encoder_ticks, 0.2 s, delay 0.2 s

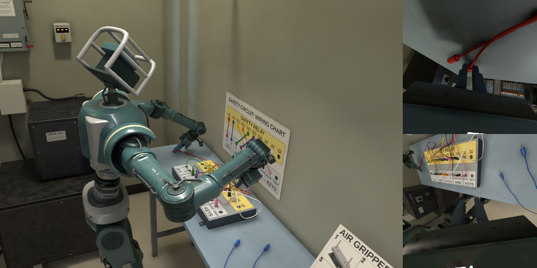R joints 87 84 -76 105 122 -88 11, 387 -338 1146, 1 53 -85, 21 -83 -52, 21. L joints 71 35 -107 40 86 -101 -19, 432 456 873, -62 31 -72, -44 -90 -1, 12. Torso joints 490. Base. Camera -130 -1184 1774, 37 83 -42, 92 -39 3
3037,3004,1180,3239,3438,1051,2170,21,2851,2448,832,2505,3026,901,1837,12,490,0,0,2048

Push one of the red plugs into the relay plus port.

3036,3004,1180,3239,3438,1052,2169,21,2950,2609,842,2836,3058,942,2002,0,491,0,0,2048
